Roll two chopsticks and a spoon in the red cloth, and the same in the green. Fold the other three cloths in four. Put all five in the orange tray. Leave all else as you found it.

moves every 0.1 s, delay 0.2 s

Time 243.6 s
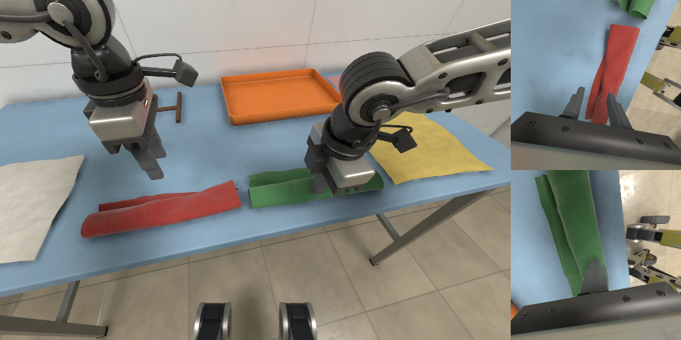C549 R526578307498600510522510403000e594499286 L453560307500600499521499402040e388497277 E500549

R500501501
R500501500
R500502500
R500501500
hold
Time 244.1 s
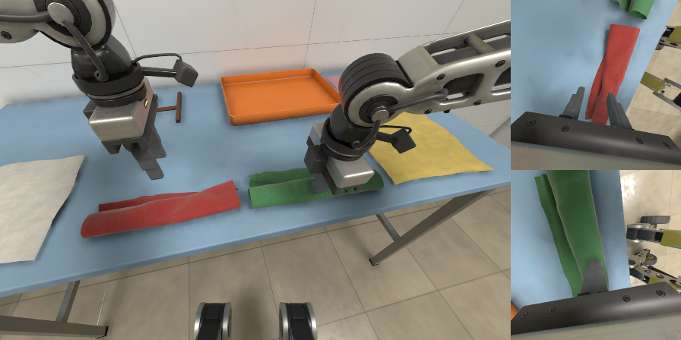C549 R526578307498600510522510403000e594500286 L453560307500600499521499402040e388497277 E500549

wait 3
R500501501
R500501503
R499501503
R499501503
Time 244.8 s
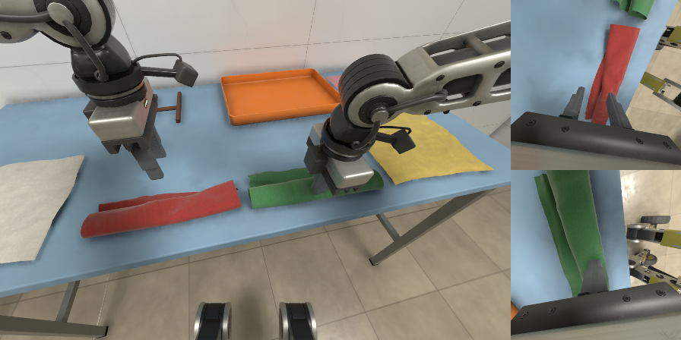C549 R526578307498600510522510403000e594500287 L453560307500600499521499402040e388497277 E500549

R499501503
R499501504
R499500504
R499501503
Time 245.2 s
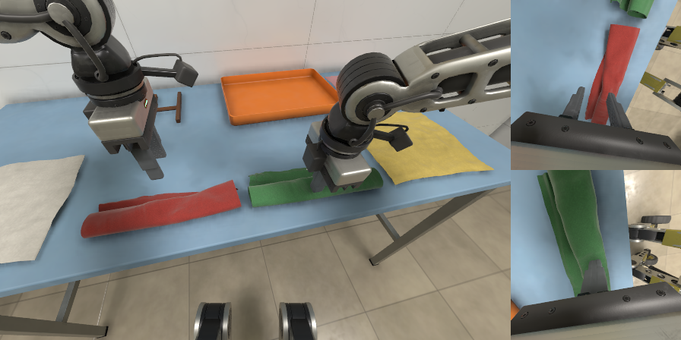C549 R526578308498600510521510403000e593500287 L453560307500600499521499402040e388497278 E500549

R499501503
R500501504
R500501504
R499501503
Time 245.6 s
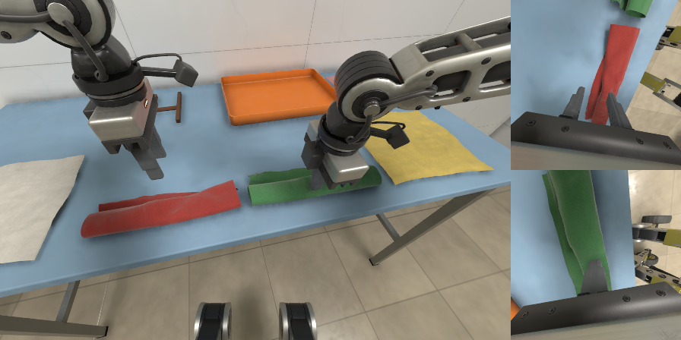C549 R526578310498600510521510403000e593500288 L453560307500600499521499402040e388497278 E500549

R499501503
R499501503
R499501504
R499500504
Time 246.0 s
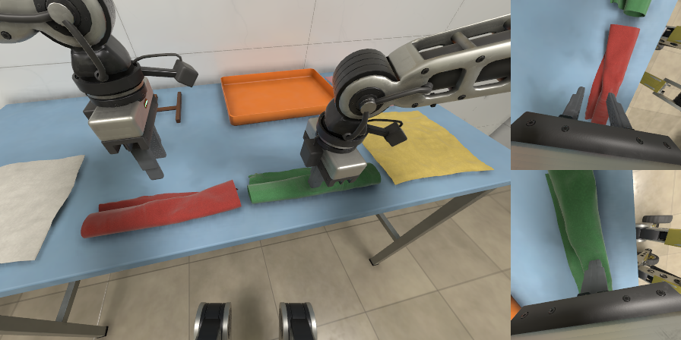C549 R525578311498600510521510403000e592500288 L453560307500600499521499402040e388497278 E500549

R499501503
R500501502
R500500502
hold
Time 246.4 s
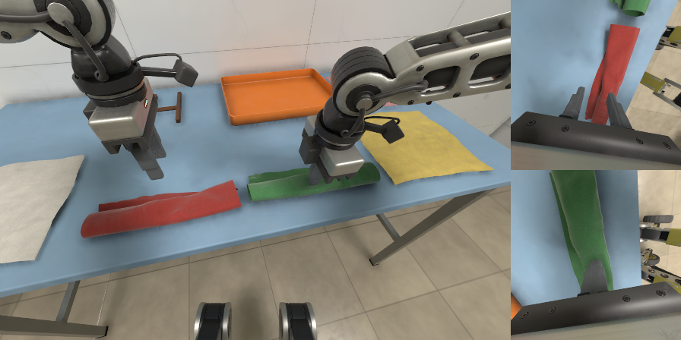C549 R525578313498600510522510403000e592501288 L453560307500600499521499402040e388497278 E500549

hold
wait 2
R499501501
R499501503
R499500504
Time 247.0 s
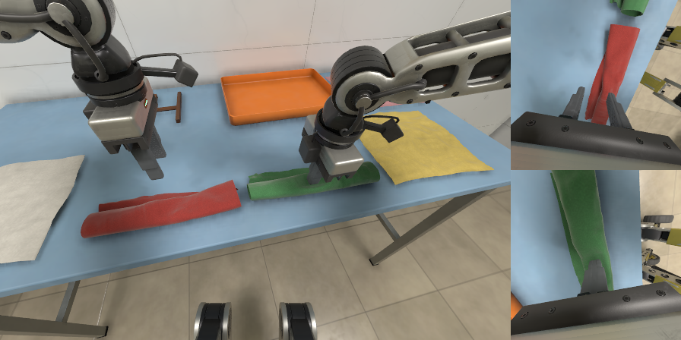C549 R525578313498600510522510403000e592501288 L453560307500600499521499402040e388497277 E500549

R499500504
R499501504
R499501504
R499500505
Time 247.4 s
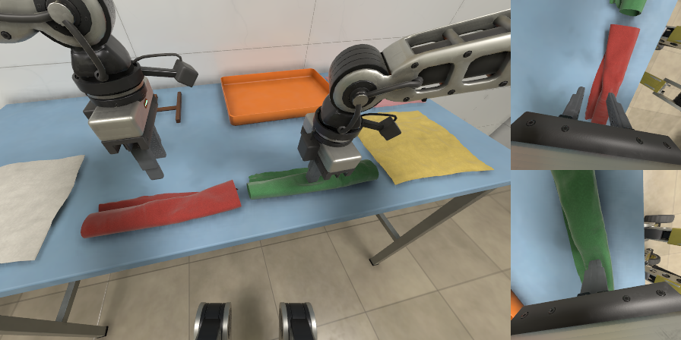C549 R525578315498600510522510403000e591501289 L453560307500600499521499402040e388497277 E500549

R499500505
R499500504
R499500504
R499500504
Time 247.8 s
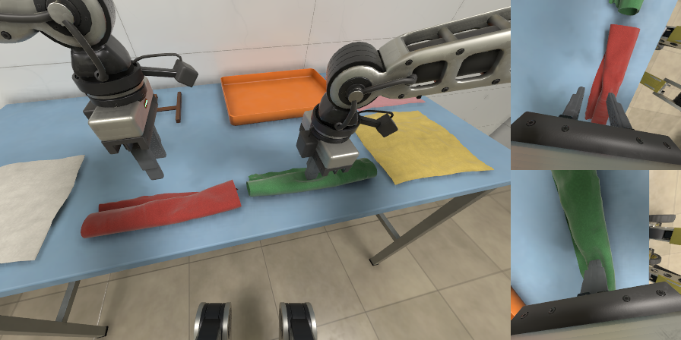C549 R524578316498600510521510403000e591501290 L453560307500600499521499402040e388497277 E500549

R499500505
R499500505
R499500504
R499500504
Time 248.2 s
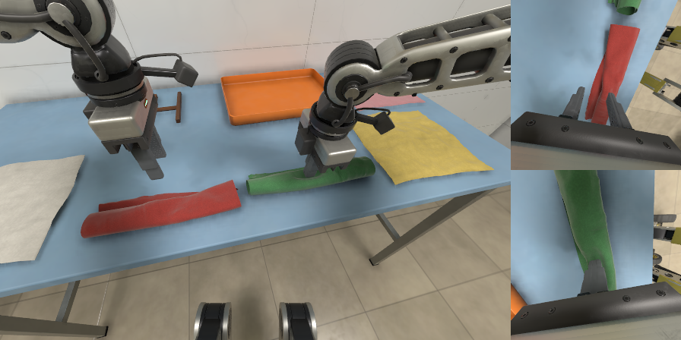C549 R524578318498600510522510403000e590501290 L453560307500600499521499402040e388497277 E500549

R499500504
R499500504
R499501504
R500501503
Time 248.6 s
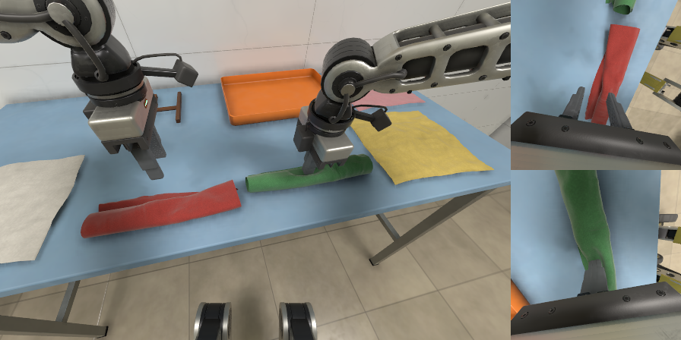C549 R524578320498600510521510403000e589501291 L453560307500600499521499402040e388497277 E500549

R500500502
hold
hold
hold
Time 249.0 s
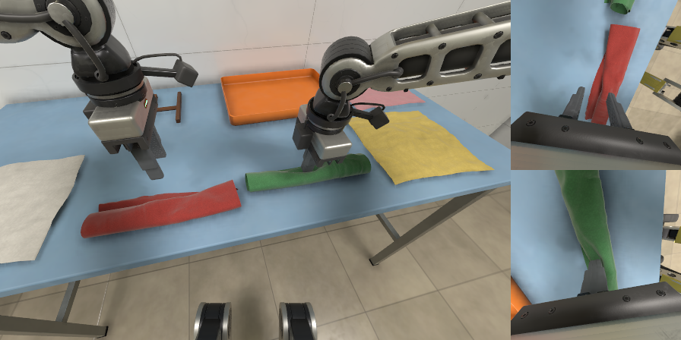C549 R523578321498600510522510403000e589502291 L453560307500600499521499402040e388497277 E500549

R500496499
R500492499
R500490500
R500490500
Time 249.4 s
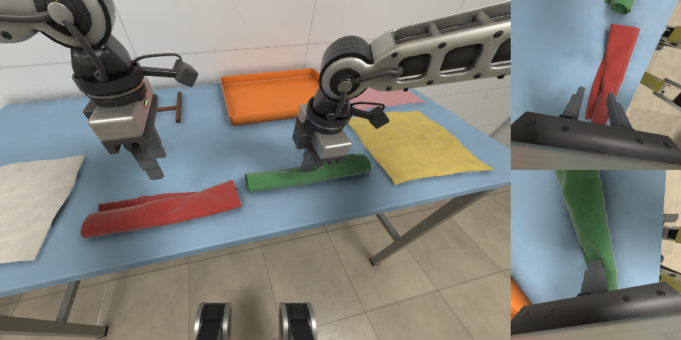C549 R523577321498600510522510403000e589501291 L453560307500600499521499402040e388497277 E500549

R500493499
R501496496
R502499491
R503499487
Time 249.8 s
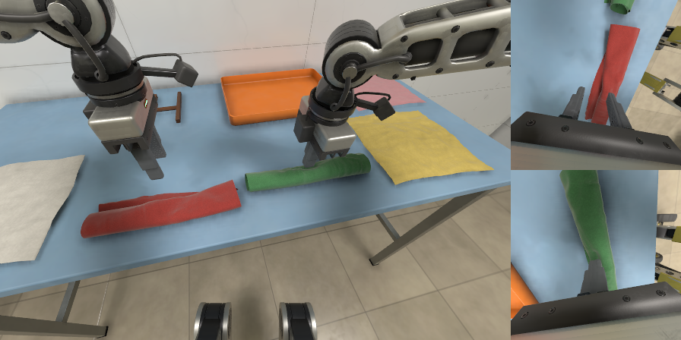C549 R523573321498600510522510403000e589500290 L453560307500600499521499402040e388497277 E500549

R503500488
R502500491
R501500495
hold
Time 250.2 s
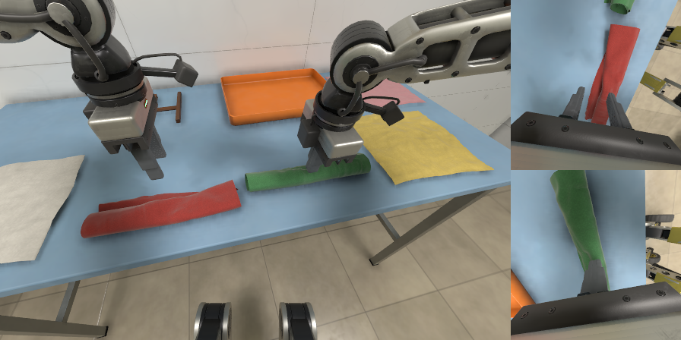C549 R524573316498599510522510403000e592499288 L453560307500600499521499402040e388497278 E500549

hold
hold
L499502496501500500495
L499505492502500500500
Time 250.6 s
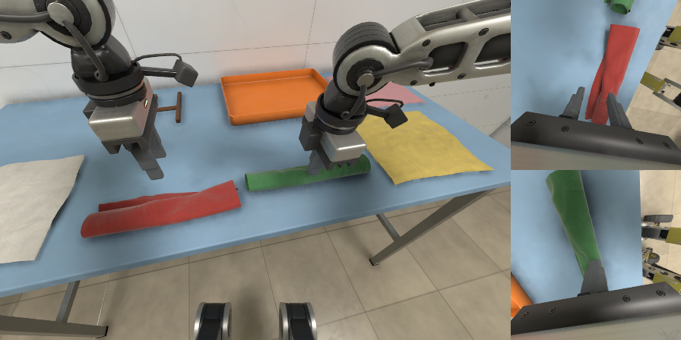C549 R525573315498600510521510403000e592499288 L453560307500600499521499402040e388497277 E500549

R500501501 L498508489503500501495
L498510487503500501500
R500502501 L498510486503500501495
R499502501 L498510487503500501500
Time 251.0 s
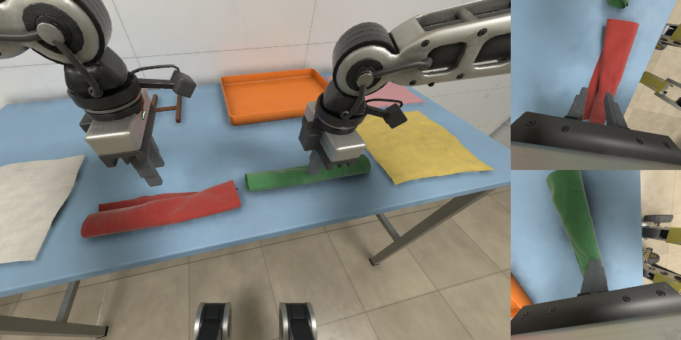C549 R525573315498600510521510403000e592499288 L452563304499600503521503402031e386498276 E500549

R499502501 L499510488503500501495
R500502501 L499510489503500500500
R500502501 L499510491503500500495
R500502501 L499510492
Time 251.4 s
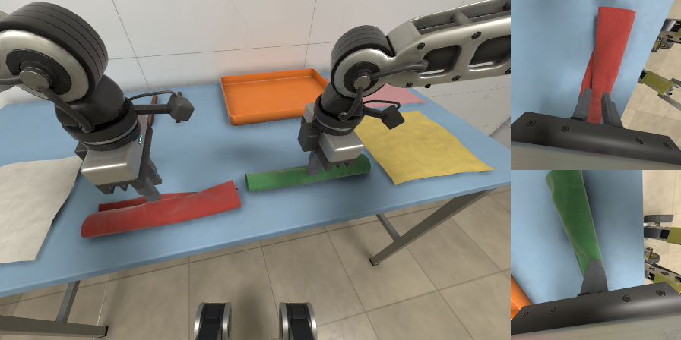C549 R524574316498600510522510403000e591500288 L452567298498600507521508403021e385499275 E500549

R500502500 L500510493501500500495
R500503500 L500510494
R499504501 L499510494500500501497
R499504501 L499510494e501500502
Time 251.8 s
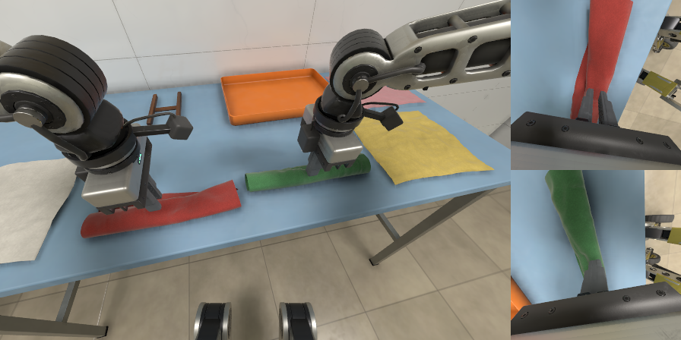C549 R524575316498600510522510403000e591500289 L451572295498599510521510403011e383501275 E500549

R500504501 L500510495500500500497e501500501
R500504501 L500509497
R500504501 L500507498
R500503500 L500505499
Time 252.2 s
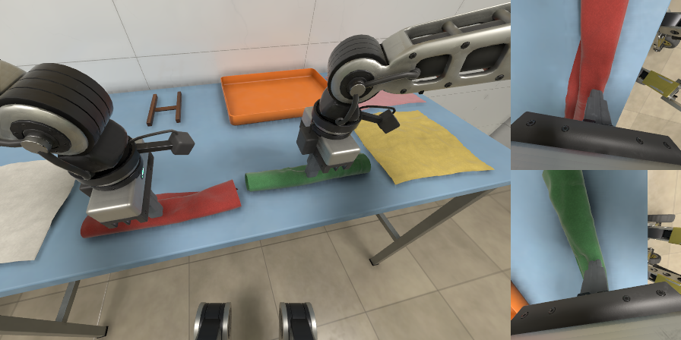C549 R524576316498600510521510403000e591501289 L451576293497599510521510403000e384501275 E500549

hold
hold
hold
hold
hold
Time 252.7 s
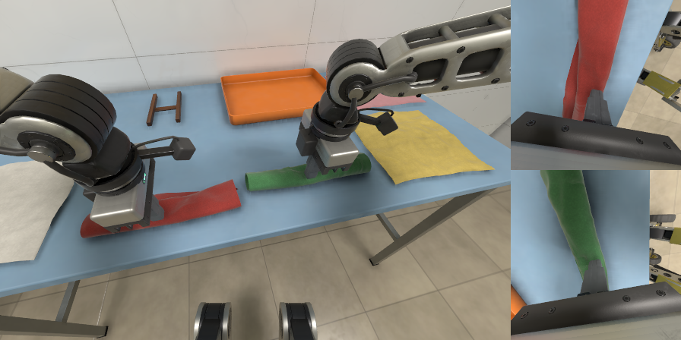C549 R524577316498600510522510403000e591502290 L451577292497599510521510403000e384502276 E500549

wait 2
R500501500
L500501500
R500500500
L500500500
hold
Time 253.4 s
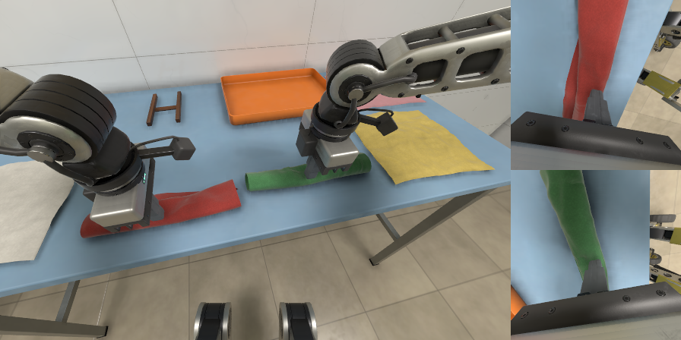C549 R524577316498600510522510403000e591502290 L451577292497599510521510403000e384502276 E500549

hold
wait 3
R500501501
R500501502 L500500501
R499500502 L499500502
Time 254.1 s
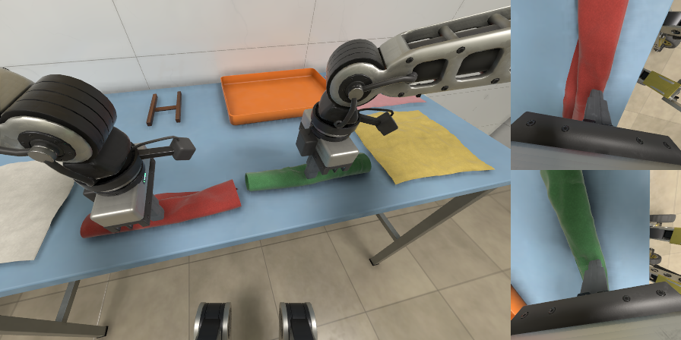C549 R524577316498600510522510403000e591502290 L451577292497599510521510403000e384502276 E500549

R499499503 L499500504
R499500504 L499500504
R499501504 L499500504
R499501504 L499500504
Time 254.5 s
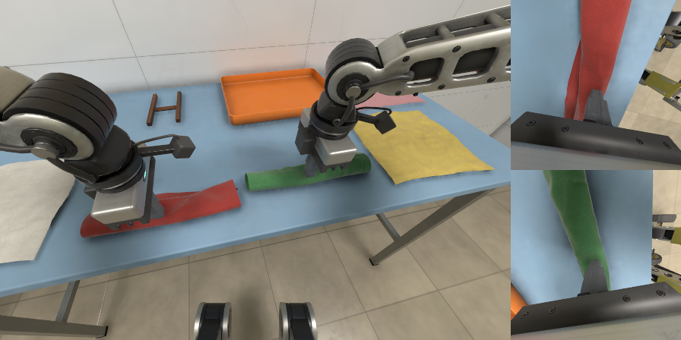C549 R524577318498600510522510403000e590502290 L451577294497599510521510403000e384503276 E500549

R499500504 L499500504
R499501504 L499500504
R499501504 L499501505
R499501504 L499501505
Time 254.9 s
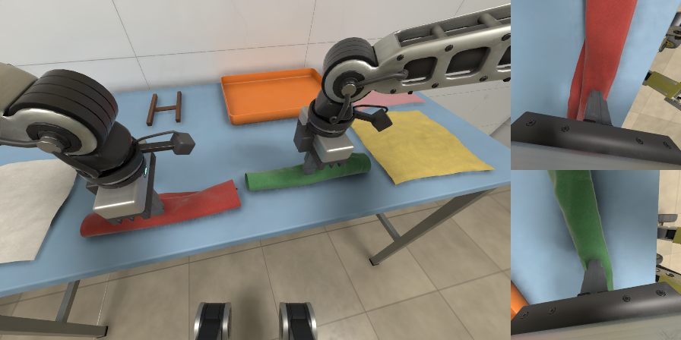C549 R523578319498600510521510403000e589502291 L450577295497599510521510403000e384503276 E500549

R499500504 L499501504
R500500505 L499501504
R499500505 L499501504
R499500504 L500501504
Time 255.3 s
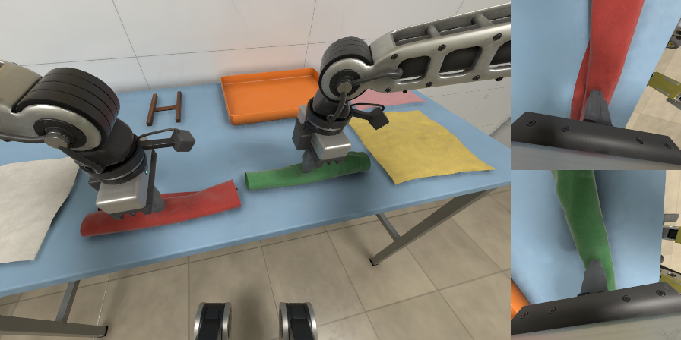C549 R523578321498600510522510403000e589502291 L450578297497599510521510403000e384503276 E500549

R499500504 L499501505
R499500504 L499500505
R499500504 L499500504
R499500504 L499500504
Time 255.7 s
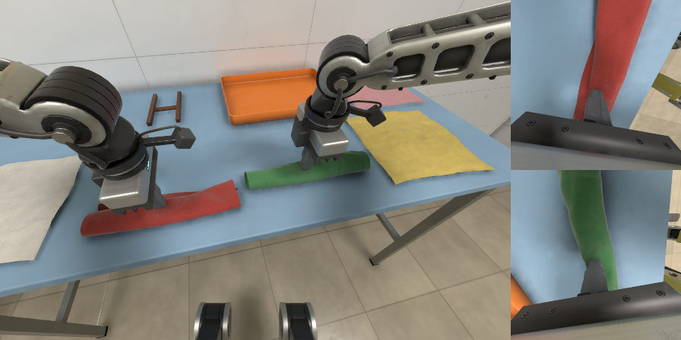C549 R523578323498600510521510403000e588503292 L450578299497599510521510403000e384504276 E500549

R499500504 L499500504
R499500504 L499501504
R499500504 L499501504
R499500504 L499501504
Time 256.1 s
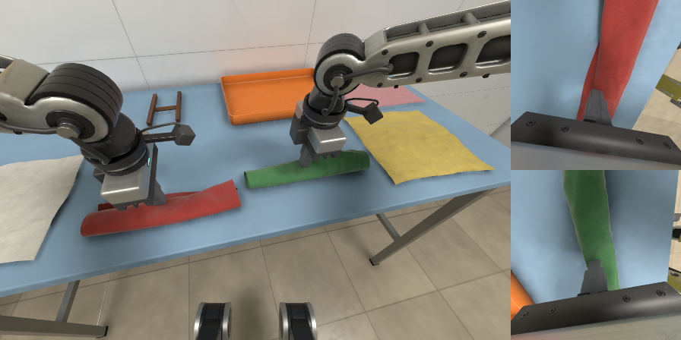C549 R522578325498600510522510403000e587503293 L449578301497599510521510403000e384504276 E500549

R499500504 L499500504
R499500504 L499500505
R499500504 L499499505
R499501504 L500500504
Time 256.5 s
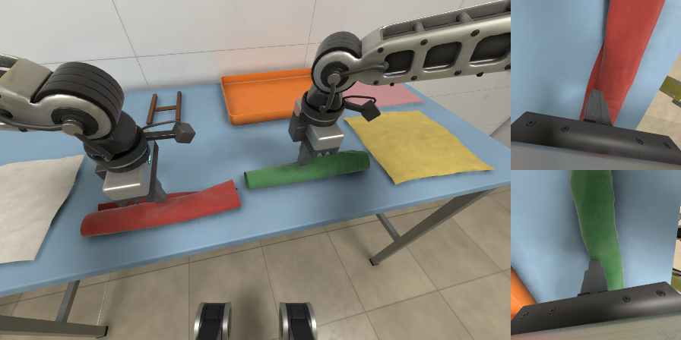C549 R522578326498600510521510403000e587503293 L449578303497599510521510403000e384504276 E500549

R499501504 L499500504
R500500504 L499501504
R500500503 L499501503
hold
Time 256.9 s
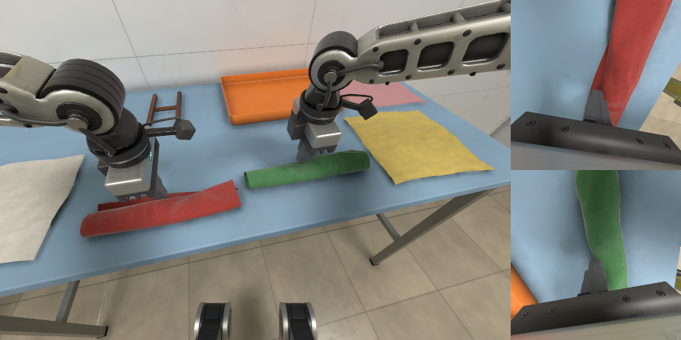C549 R522578328498600510522510403000e586504294 L448578304497599510521510403000e384504277 E500549

hold
hold
R500494500 L500495500
R500489500 L500489500
R500487499 L501487499
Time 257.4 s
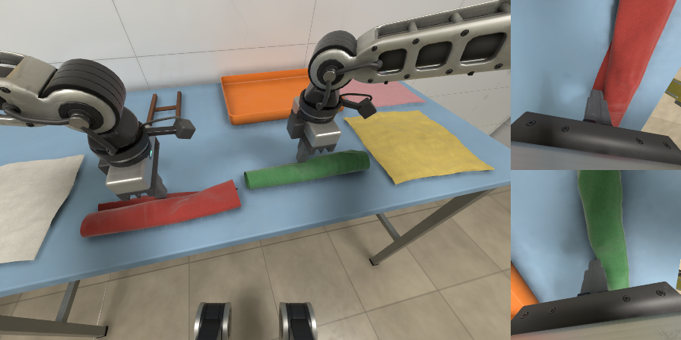C549 R522578329498600510522510403000e586504294 L448579305497599510521510403000e384505277 E500549

R501488497 L502489497
R502492492 L503493490
R503497486 L504497483
R504500482 L505500478
